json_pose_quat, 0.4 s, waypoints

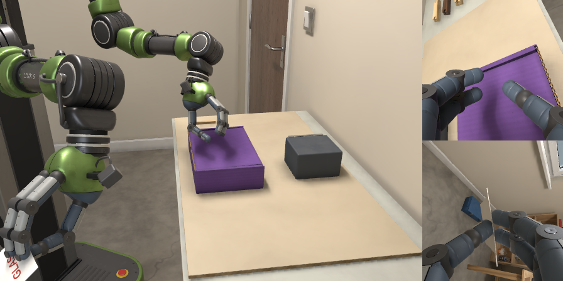R 601 -550 1074, -4 -89 -45, -25 -43 87, 0, tips 0 -7 145, 12 7 146, -12 7 147. L 612 11 1001, 58 -51 -64, -81 -22 -55, 20, tips 0 19 146, 12 -18 147, -12 -18 146. Base. Camera 962 -799 1389, -36 83 -42, 92 39 -2
{"right": {"position": [0.601, -0.550, 1.074], "rotation": [0.522, 0.844, -0.116, 0.049], "gripper": 0.000, "thumb": [0.000, -0.007, 0.145], "index": [0.012, 0.007, 0.146], "middle": [-0.012, 0.007, 0.147]}, "left": {"position": [0.612, 0.011, 1.001], "rotation": [0.014, -0.656, 0.623, -0.425], "gripper": 0.020, "thumb": [0.000, 0.019, 0.146], "index": [0.012, -0.018, 0.147], "middle": [-0.012, -0.018, 0.146]}, "base": [0.000, 0.000, 0.000]}

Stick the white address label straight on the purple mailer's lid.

{"right": {"position": [0.601, -0.549, 1.074], "rotation": [0.522, 0.844, -0.116, 0.048], "thumb": [0.000, -0.004, 0.144], "index": [0.012, 0.002, 0.144], "middle": [-0.012, 0.003, 0.145]}, "left": {"position": [0.612, 0.012, 1.001], "rotation": [0.014, -0.656, 0.623, -0.426], "index": [0.012, -0.018, 0.146], "middle": [-0.012, -0.018, 0.147]}}
